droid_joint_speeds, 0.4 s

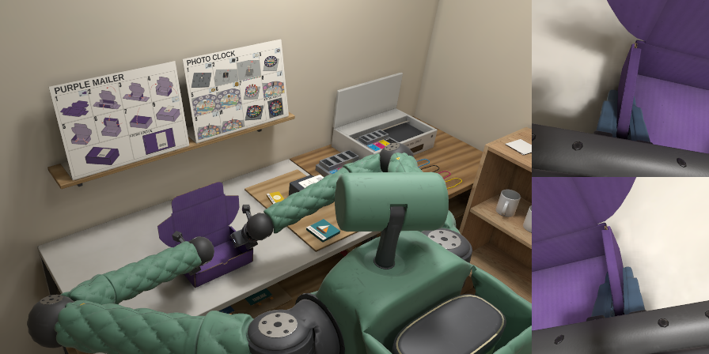R joints 86 40 -110 116 34 -69 94, 778 -115 31, 64 -1 -77, -1 -100 1, 9. L joints 77 41 -100 114 34 -71 87, 777 105 21, 61 -1 -79, 0 -100 1, 9. Torso joints 710. Base. Camera -456 706 1285, 67 -50 -55, -58 -81 4

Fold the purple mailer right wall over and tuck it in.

[-0.07, -0.01, -0.01, -0.04, -0.08, 0.03, 0.02, 0.94, 0.00, 0.00, 0.00, -0.01, 0.00, 0.00, 0.00, 1.00, 0.000, 0.000, 0.000, 0.000]
